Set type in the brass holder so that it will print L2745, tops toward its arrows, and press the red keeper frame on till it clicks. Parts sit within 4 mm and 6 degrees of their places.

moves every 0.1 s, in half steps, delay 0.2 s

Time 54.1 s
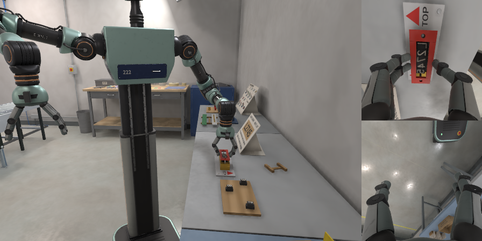C516 R388556411500600500592500538126t500425646i512574647m488574647e330467458 L553618508500600501401500511041t500529645i512471646m488471646e541548585

L501506503
L499508502501500498500
L499510502
L499510502
L501510503
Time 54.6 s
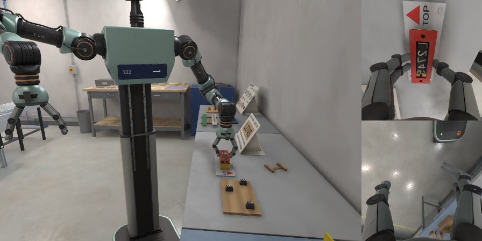C516 R388556411500600500592500538126t500425646i512574647m488574647e330468458 L554619508500600501401500511041t500529645i512471646m488471646e540549585

L501508503
L499508502
L499508502
hold
hold
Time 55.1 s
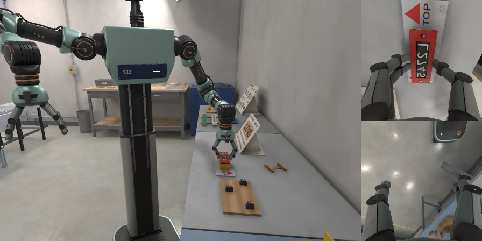C516 R388556411500600500592500538126t500425646i512574647m488574647e330468458 L554622508501600501401501512041t500529645i512471646m488471646e538551584

Lt500483495i500513497m500514497
Lt500473490i500520494m500522493
Lt500470488i500523493m500525492
L501504503t500469488i500524493m500525492
L499508502
L499512502
L501516503t500470488
L501520503
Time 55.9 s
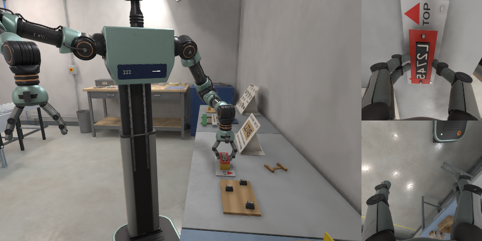C516 R388556412500600500592500538126t500425646i512574647m488574647e330467458 L554622508501600501401501512040t500528645i512472646m488472646e537551584

L501526503
L501530503
L503530503
L504500501
hold
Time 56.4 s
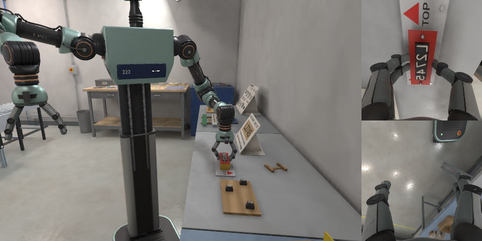C516 R387556412501600500592499538126t500425646i512574647m488574647e330467458 L553623508502600501401502512039t500527644i512471646m488471646e536552583

hold
hold
hold
hold
L501498503
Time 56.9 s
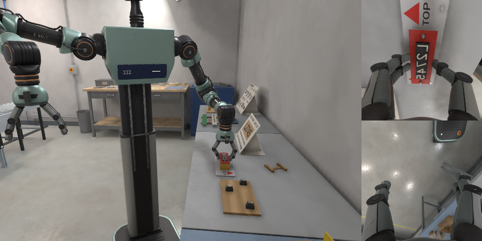C516 R388556412500600500592500538126t500425646i512574647m488574647e330468458 L554623508501600501401501511039t500528645i512472646m488472646e537552584

L501492503
hold
hold
hold
L501496503t500476492i500517495m500518495
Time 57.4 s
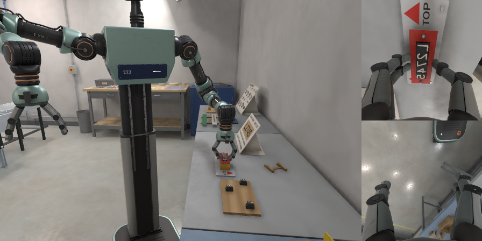C516 R388556411500600500592500538126t500425646i512574647m488574647e330468458 L554622508501600501401501511040t500529645i512472646m488472646e537551584

L501498503t500492498i500506499m500506499
Lt500501500i500499500m500499500
Lt500502500i500498500m500498500
Lt500503500i500497500m500497500
Li500497500m500497500
hold
L499496502t500502500i500497500m500497500
L499484502
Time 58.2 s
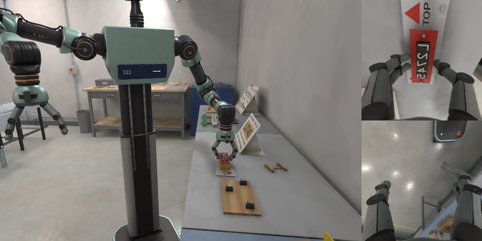C516 R388556411500600500592500538126t500425646i512574647m488574647e330468458 L554622508501600501401501511047t500533645i512469646m488469647e538551584

L499468502t500504500i500496500m500496500
L501448504t500504500
L499434510t500504500i500496500m500496500
L497434520t500504500i500496500m500496500
L496442530t500502500i500498500m500498500
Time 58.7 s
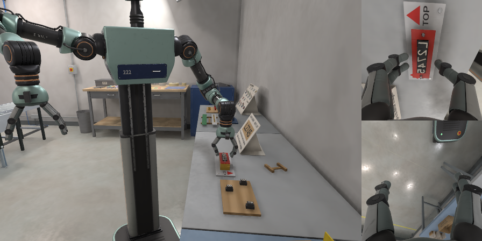C516 R388556411500600500592500538126t500425646i512574647m488574647e330468458 L554616508501600501401501511054t500536645i512465646m488465646e543547586

L496452530t500503500i500497500m500497500
L495464526
L497478516
hold
hold
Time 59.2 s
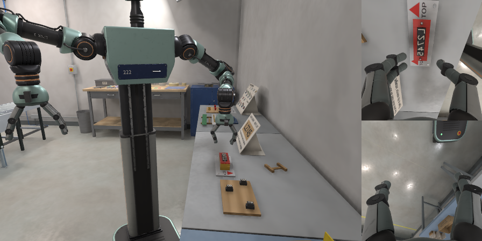C516 R388556412500600500592500538126t500425646i512574647m488574647e330468458 L553602514501600501401501511062t500540645i512461646m488461646e566520588

L499498502
hold
hold
hold
L499498502
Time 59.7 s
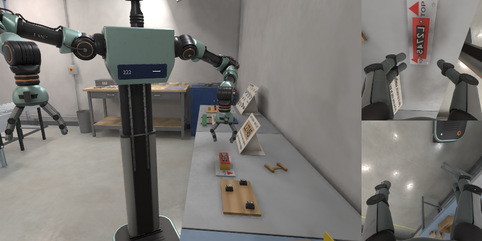C516 R388556411500600500592500538126t500425646i512574647m488574647e330468458 L553601515501600501401501511063t500541645i512460646m488460646e570514586

hold
hold
hold
hold
hold
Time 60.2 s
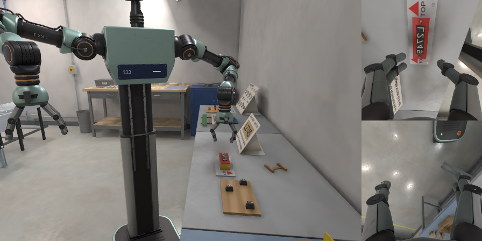C516 R388556411500600500592500538126t500425646i512574647m488574647e330468458 L553601515501600501401501511063t500541645i512460646m488460646e570514586

hold
hold
hold
hold
hold
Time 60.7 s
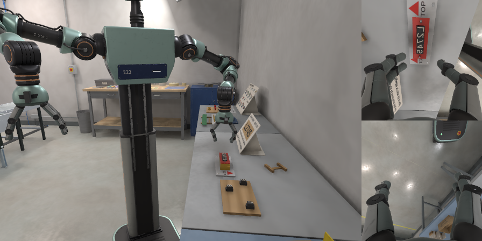C516 R388556411500600500592500538126t500425646i512574647m488574647e330468458 L553601515501600501401501512063t500541645i512460646m488460646e570514586

done
